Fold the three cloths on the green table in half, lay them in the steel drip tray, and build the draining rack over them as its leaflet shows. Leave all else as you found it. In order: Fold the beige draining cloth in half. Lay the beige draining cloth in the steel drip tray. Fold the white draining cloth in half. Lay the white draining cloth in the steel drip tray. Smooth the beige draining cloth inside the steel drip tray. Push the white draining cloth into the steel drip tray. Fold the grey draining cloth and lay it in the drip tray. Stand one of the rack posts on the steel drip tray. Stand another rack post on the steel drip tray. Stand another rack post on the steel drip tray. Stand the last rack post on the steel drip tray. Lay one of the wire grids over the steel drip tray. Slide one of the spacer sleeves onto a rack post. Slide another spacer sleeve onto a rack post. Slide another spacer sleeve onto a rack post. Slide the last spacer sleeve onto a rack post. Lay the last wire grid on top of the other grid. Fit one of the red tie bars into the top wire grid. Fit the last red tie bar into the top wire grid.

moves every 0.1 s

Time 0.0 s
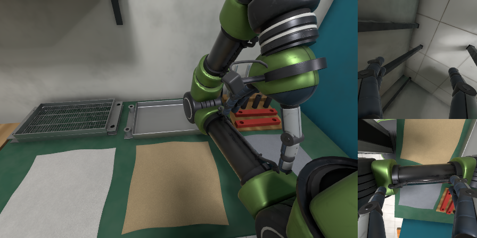C543 R535554301500600500465500594126t500425646i512574647m488574647e518577350 L359699321469588536528545415126t500575645i512426647m488426647e423655248 E479543

R501500499 L500499500
E510510
E534532
E561557
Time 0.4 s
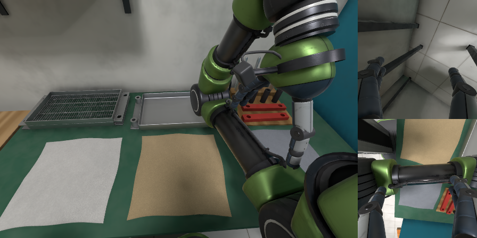C545 R537550303500600500469500595126t500425646i512574647m488574647e523573352 L362695331471588538524545414126t500575645i512426647m488426647e423651255 E484547

E576571
E569564
E545541
hold
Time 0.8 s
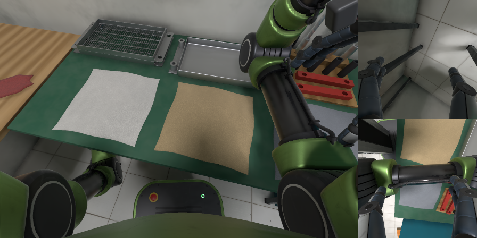C561 R556548293500600500496500600126t500425646i512574647m488574647e555571344 L395693368482588544500545411126t500575645i512426647m488426647e433649278 E499561

hold
hold
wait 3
E496497
E477483
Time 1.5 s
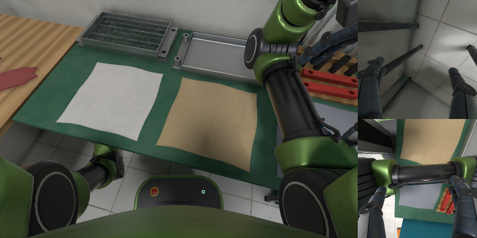C562 R557549286500600500500500600126t500425646i512574647m488574647e559572337 L400694368484588545496545411126t500575645i512426647m488426647e434649277 E500562

E447459
E413433
E387413
E374403
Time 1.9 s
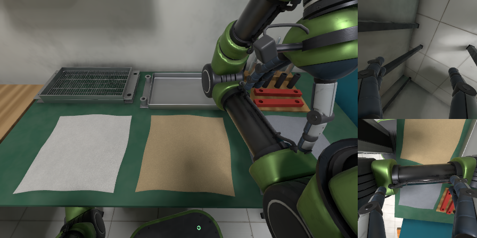C551 R542552297500600500475500597126t500425646i512574647m488574647e531574347 L369696336473588539518545413126t500575645i512426647m488426647e425652256 E486551

E377405
E396420
E430446
hold
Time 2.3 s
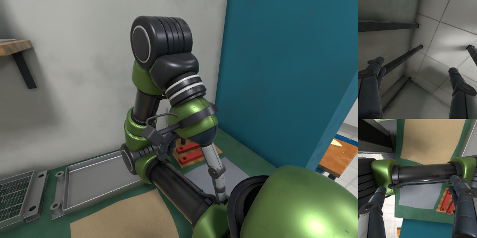C529 R506566305500600500432500574126t500425646i512574647m488574647e472589344 L335711258458588522558545432126t500575645i512426647m488426647e422667215 E455527

hold
hold
hold
hold
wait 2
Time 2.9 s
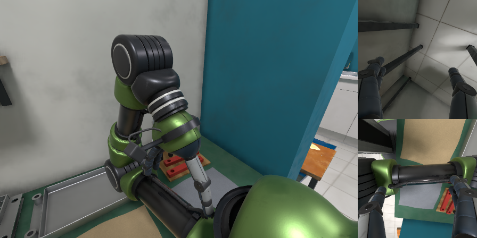C526 R499562305500600500425500567126t500425646i512574647m488574647e462585341 L334707242456588518564545437126t500575645i512426647m488426647e425663207 E452525

E508499
E529499
E559498
E592496
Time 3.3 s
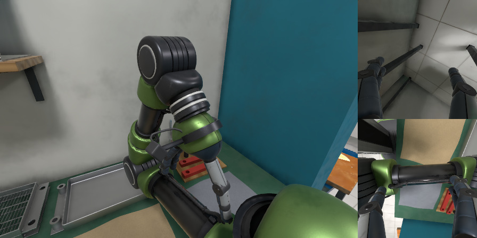C526 R507564305500600500433500575126t500425646i512574647m488574647e474587344 L336709260458588523557545431126t500575645i512426647m488426647e422665215 E461525

E620495
E640494
E649494
E648494
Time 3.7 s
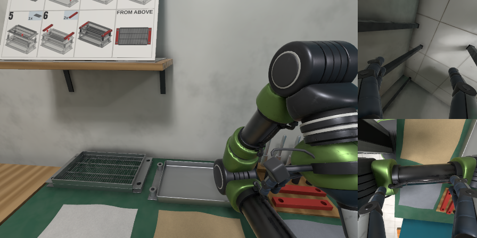C524 R545561293500600500483500599126t500425646i512574647m488574647e538584343 L376706345476588541511545411126t500575645i512426647m488426647e426662262 E495523

E635494
E613495
L500499499 E582497
E548498
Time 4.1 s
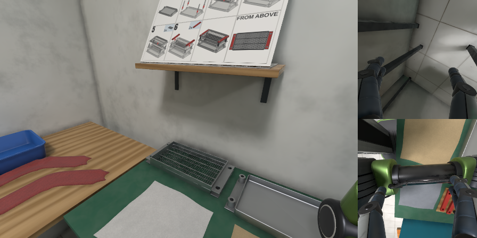C522 R569564252500600500535500594126t500425646i512574647m488574647e589587299 L450709383501588548465545418126t500575645i512426647m488426647e451664286 E522522

hold
hold
hold
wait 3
E498497
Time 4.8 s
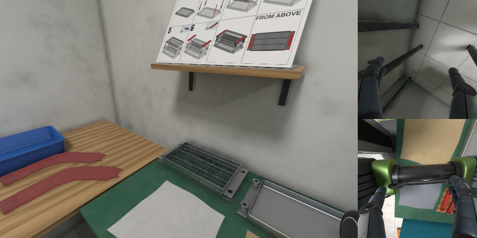C523 R573562249500600500543500590126t500425646i512574647m488574647e596585294 L464707389504588547458545421126t500575645i512426647m488426647e457663292 E525522

E488479
E471449
E454419
E445403
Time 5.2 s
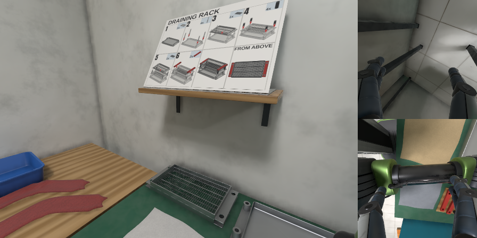C515 R572565255500600500537500593126t500425646i512574647m488574647e593587302 L455710388501588548463545418126t500575645i512426647m488426647e454665291 E519512

E447407
E461432
hold
hold
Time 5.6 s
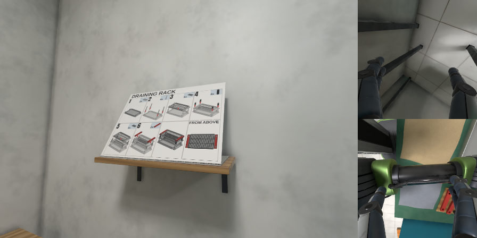C494 R569572274500600500516500599126t500425646i512574647m488574647e579595324 L427717379491588547482545412126t500575645i512426647m488426647e446672283 E509493

hold
hold
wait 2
L501500499t500499500i500501500m500501500
L503502497501501500500t500491500i500509500m500509500
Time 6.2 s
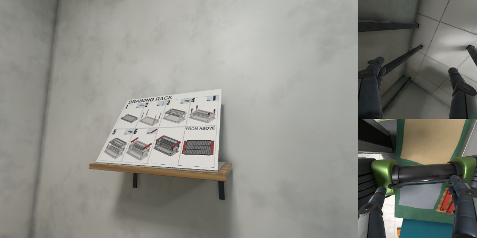C493 R567577276500600500514500599126t500425646i512574647m488574647e575599327 L422722378490588547483545412126t500574646i512427647m488427647e444677283 E508492

L505504495502502500500t500488500i500512500m500512500
L508506493503502500500t500489500i500511500m500511500
L510507492504503500500t500489500i500511500m500511500
L513508491504506499500t500489500i500511500m500511500
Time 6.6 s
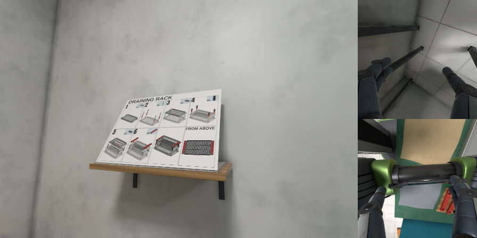C493 R567577276500600500514500599126t500425646i512574647m488574647e575599327 L425724376492586550481548414101t500560646i512441647m488441647e445679280 E508492

L516509490503510498500t500489500i500511500m500511500
L519510488502515498500t500489500i500511500m500511500
L522510486502518498500t500489500i500511500m500511500
L524510484502520498500t500489500i500511500m500511500
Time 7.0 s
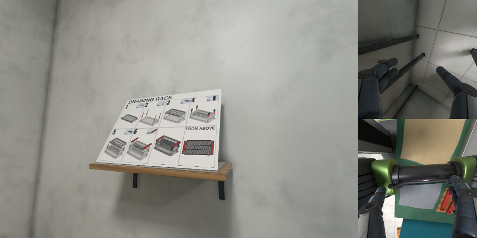C493 R567577276500600500514500599126t500425646i512574647m488574647e575600327 L430727373501585552470550419078t500548646i512453647m488453647e446681273 E508492

L525510482502521498500t500489500i500512500m500512500
L525509480502522498500t500489500i500512500m500512500
L525509479502522498500t500488500i500512500m500512500
L525508478503522498500t500497499i500502499m500502499
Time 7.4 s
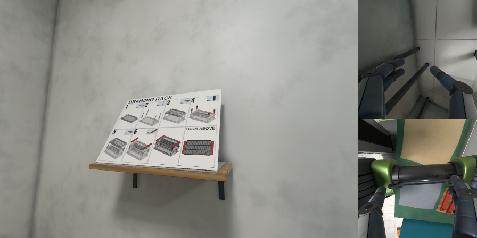C493 R567577276500600500514500599126t500425646i512574647m488574647e575600327 L440731366518584552450553432048t500533646i512468647m488468647e447682264 E508492

L525508476503522498500t500489497i500509498m500509498
L525507474503522499500t500498500i500502500m500502500
L524506473503522499500t500489498i500509499m500509499
L523506472504522500500t500500501i500501501m500501501
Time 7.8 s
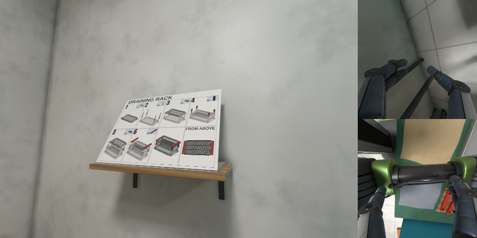C493 R567577276500600500514500599126t500425646i512574647m488574647e575600327 L449733357532581548435556449036t500526644i512473646m488473646e448683255 E508492

L522505471504522500500t500494499i500505499m500505499
L522504469504522500500t500503502i500498501m500498501
L521503468504522500500t500503501
L520502467504521500500
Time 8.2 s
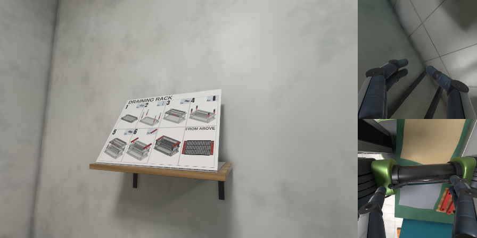C493 R567577276500600500514500599126t500425646i512574647m488574647e575600327 L457735347544580542424558470037t500528646i512473647m488473647e449683244 E508492

L519501467504521501500
L518501466505522501500
L517500466505522502500
L515499465505522502500
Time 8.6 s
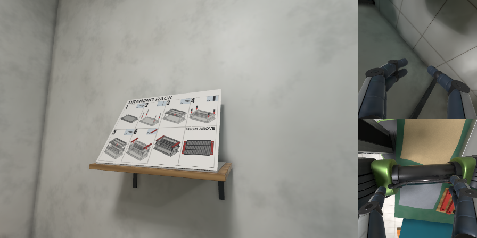C493 R567577276500600500514500599126t500425646i512574647m488574647e575600327 L463735335552578534418557493039t500529646i512472647m488472647e449682233 E508492

L514498465505521502500
L513497465505521502500
L512496465505521503500
L511495466505521503500
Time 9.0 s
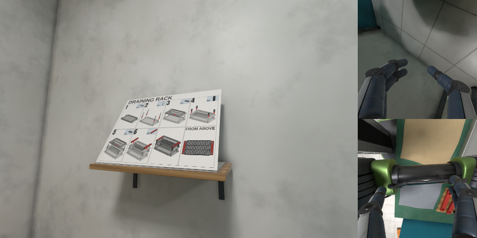C493 R567577276500600500514500599126t500425646i512574647m488574647e575600327 L467734323557578525418554517039t500529646i512472647m488472647e448679222 E508492

L509495466505520503500
L508494467505520503500
L507494467506520504500
L505493468506520504500
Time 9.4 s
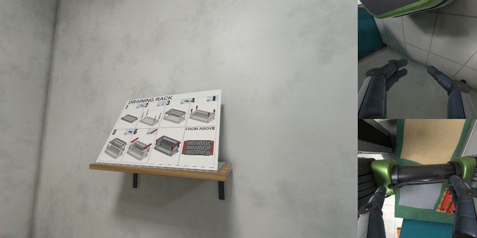C493 R567577277500600500514500599126t500425646i512574647m488574647e575600327 L470732313558579517421550537039t500529646i512472647m488472647e447675212 E508492

L504493469506520505500
L502492471506519505500
L502492472506519505500
L501492473505519505500
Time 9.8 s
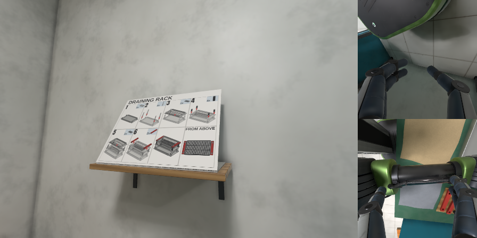C493 R567577277500600500514500599126t500425646i512574647m488574647e575600327 L471730302556582508431541560039t500529646i512472647m488472647e445670202 E508492

L500492474505519506500
L498492475506518506500
L497492476506518506500
L496492478506517507500
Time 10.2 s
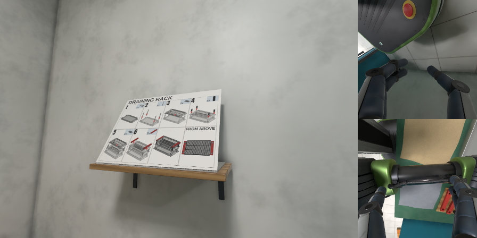C493 R567577277500600500514500599126t500425646i512574647m488574647e575600327 L470727294551586502443532576039t500529646i512472647m488472647e443665195 E508492

L496492479505517507500
L495492481505517507500
L494492482505517507500
L493492484505517508500
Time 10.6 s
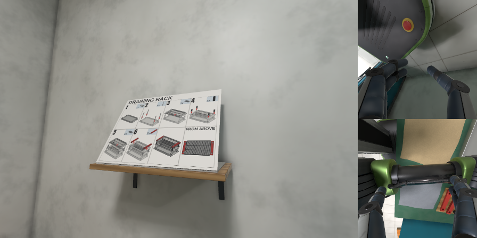C493 R567577277500600500514500599126t500425646i512574647m488574647e575600327 L468725287543590498457523587039t500529646i512472647m488472647e441660189 E508492

L493493485505516508500
L492494487505516509500
L492494489504515508500
L494496492503511506500
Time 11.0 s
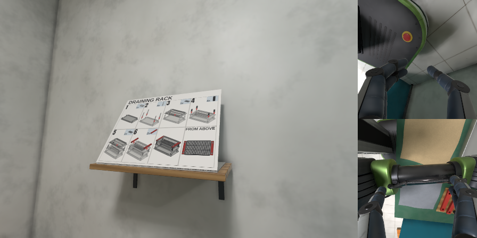C493 R567577277500600500514500599126t500425646i512574647m488574647e575600327 L466723283534594496471515594039t500529646i512472647m488472647e439656185 E508492

hold
hold
hold
hold
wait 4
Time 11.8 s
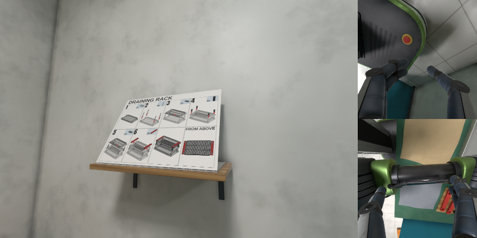C493 R567577277500600500514500599126t500425646i512574647m488574647e575600327 L465722282532595495475513596039t500529646i512472647m488472647e438655184 E508492

B496501496
B484502483
L499499498 B469505467
R499498494 B456507453
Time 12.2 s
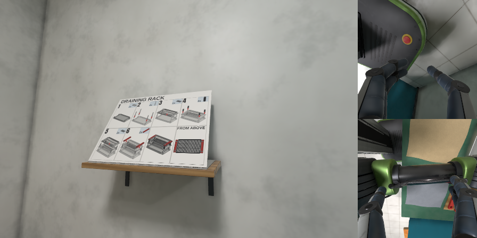C493 R566575274500600499514501599126t500425646i512574647m488574647e574598324 L463721279532595495475513596039t500529646i512472647m488472647e437653180 E508492

B449509446
B449509446
B456508453
B468505465
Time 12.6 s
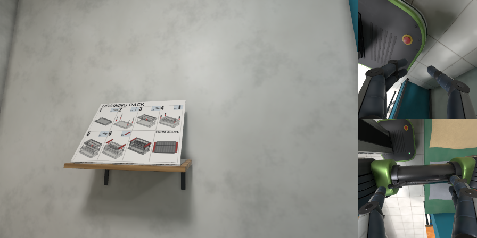C492 R565575271500600500515500599126t500425646i512574647m488574647e573599325 L463721278532595496476513596039t500529646i512472647m488472647e437653180 E508492

B484502482
hold
hold
hold
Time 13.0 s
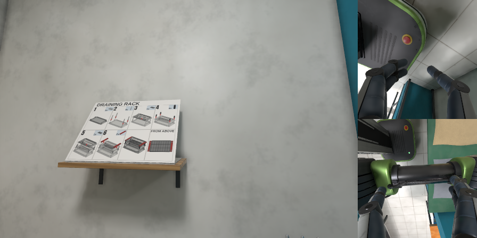C492 R565572278500600500514500599126t500425646i512574647m488574647e573595328 L463718283532595496475513596039t500529646i512472647m488472647e437650184 E508492

hold
hold
hold
hold
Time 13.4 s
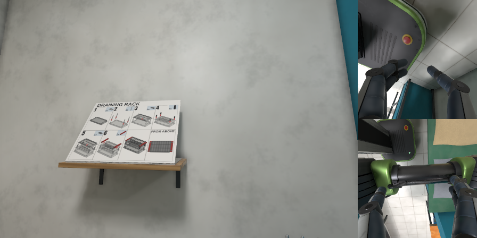C492 R566574276500600500514500599126t500425646i512574647m488574647e574597327 L464720282532595496475513596039t500529646i512472647m488472647e438652183 E508492

hold
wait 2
R500498499 L500498499
R500496499e500496500 L500496499e500496500
R500491499e500492500 L500492499e500492500
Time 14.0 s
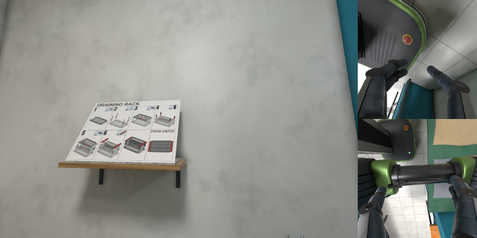C492 R566573276500600500514500599126t500425646i512574647m488574647e574597327 L464719281532595495475513596039t500529646i512472647m488472647e438651183 E508492

R500487499e500487500 L500487500e500487500
R500482499e500483500 L500482500e500482500
R500478498e500479500 L500478500e500478500
R499474498e500474500 L500474500e500475500
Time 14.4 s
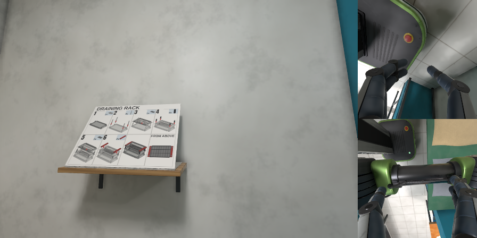C492 R565574273500600500514500599126t500425646i512574647m488574647e574597324 L463720279532595495475513596039t500529646i512472647m488472647e437652180 E508492

R499470498e500470500 L500470499e500473500
R499468499e500468501 L500468499e500472499
R500469499e500469500 L500469499e500472499
R500470499e500470500 L500470500e500473500
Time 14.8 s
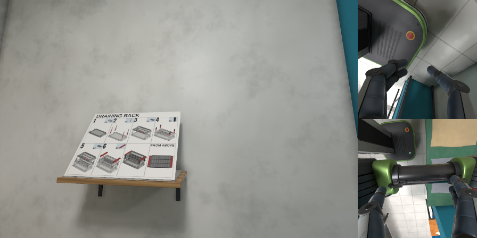C492 R567573275500600500513500599126t500425646i512574647m488574647e575596326 L465719280532595496474513596039t500529646i512472647m488472647e440652180 E508492

R500472499e500472500 L500471500e501473500
R500472499e500473500 L500472500e501473500
R500473499e500473500 L500473499e500473500
R500474499e500474500 L500474499e500473500
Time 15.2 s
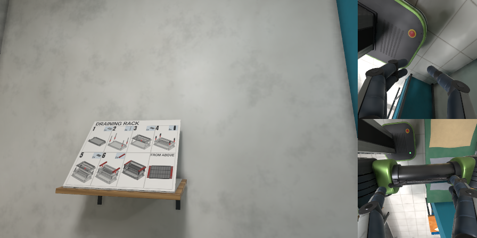C492 R563570275500600500513500599126t500425646i512574647m488574647e571593326 L461715280532595496474513596039t500529646i512472647m488472647e436649180 E508492

R500473499e500474500 L500473499e500473500
R500472499e500472500 L500472499e500473500
R500472498e500473500 L500473499e500473500
R500474498e500474500 L500474499e500473500
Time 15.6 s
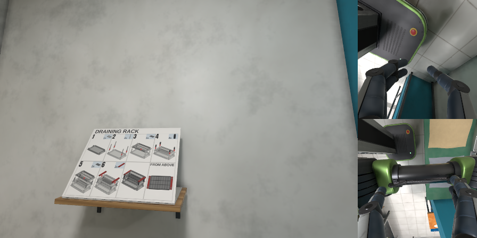C492 R565571274500600500514500599126t500425646i512574647m488574647e574594325 L463717279532595495475513596039t500529646i512472647m488472647e437651180 E508492

R499473498e500473500 L500473499e501473500
R499473499e500474500 L500473500e501474500
R499473499e500474500 L500473500e501474500
R500473499e500473500 L500473500e500474500
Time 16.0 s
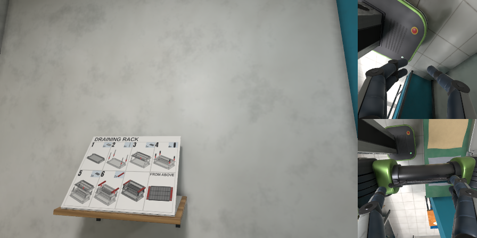C492 R565571275500600500514500599126t500425646i512574647m488574647e574595325 L463717280532595495475513596039t500529646i512472647m488472647e438651181 E508492

R500473499e500474500 L500473499e500473500
R500474498e500474500 L500474499e500473500
R500473498e500473500 L500473499e500473500
R500474498e500474500 L500474499e500473500
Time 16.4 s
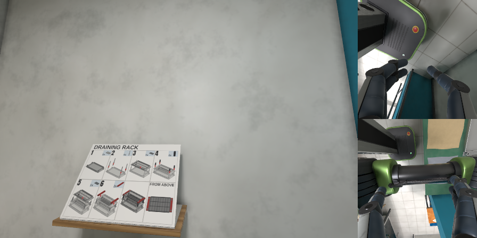C492 R565572275500600500514500599126t500425646i512574647m488574647e573594326 L463718280532595496475513596039t500529646i512472647m488472647e437650181 E508492

R500473499e500473500 L500473499e500473500
R500472499e500473500 L500473499e500473500
R500472499e500473500 L500472499e500473500
R499473499e500473500 L500472499e501473500
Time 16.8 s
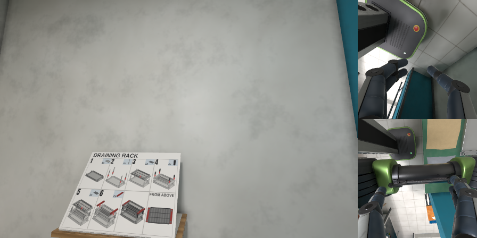C492 R565568274500600500514500599126t500425646i512574647m488574647e574591324 L463714279532595495475513596039t500529646i512472647m488472647e437648180 E508492

R499474498e500474500 L499473499e501473500
R500473498e500473500 L499473499e501473500
R500473498e500473500 L500473499e500473500
R500473499e500473500 L500474499e500474500
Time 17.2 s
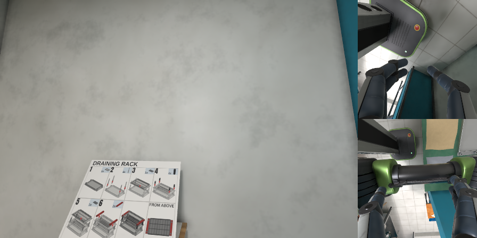C492 R562572274500600500514500599126t500425646i512574647m488574647e571595324 L460718279532595495475513596039t500529646i512472647m488472647e434651181 E508492

R500474499e500475500 L500475500e500475500
R500474499e500475500 L500474500e500475500
R500474498e500474500 L500473500e500474500
R499475498e500475500 L500474499e500473500
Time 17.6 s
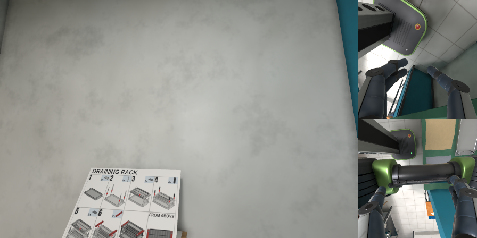C492 R565572270500600500513500599126t500425646i512574647m488574647e573596321 L462718275532595496474513596039t500529646i512472647m488472647e437652176 E508492

R499478498e499478500 L500478499e500473500
R499482499e499482499 L500482499e500477501
R500486499 L500487499e500483500
R500491499 L500491499e500490500
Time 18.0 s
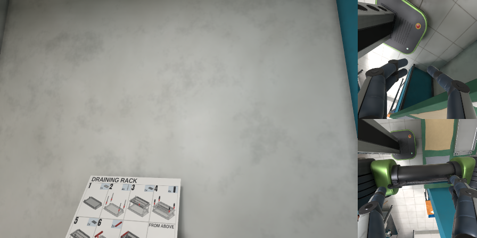C492 R564574275500600500513500599126t500425646i512574647m488574647e572597326 L462720280532595496474513596039t500529646i512472647m488472647e438651181 E508492

hold
hold
hold
hold
E500505
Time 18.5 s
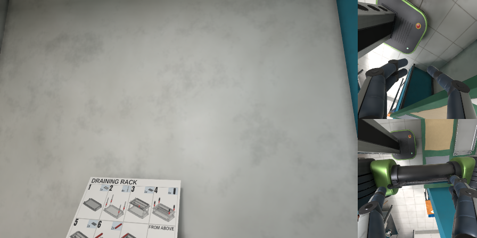C492 R563573277500600500514500599126t500425646i512574647m488574647e572597327 L461719282532595495475513596039t500529646i512472647m488472647e436651183 E508492

E497523
E493553
R500499498 E489587
E486616
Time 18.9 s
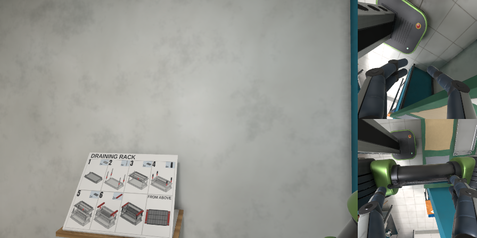C500 R560575274500600500512500599126t500425646i512574647m488574647e568598324 L458720277532595496473513595039t500529646i512472647m488472647e434653178 E507503

E483635
E482643
E482637
E485619
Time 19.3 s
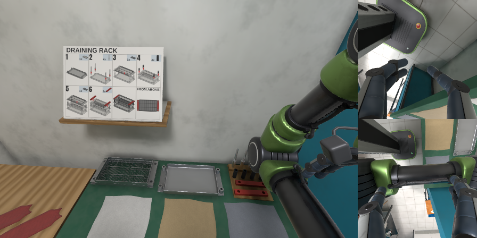C533 R563558279500600500505500600126t500425646i512574647m488574647e566582330 L461704275532595498466513593039t500529646i512472647m488472647e444636174 E503533

E489589
E493553
hold
hold
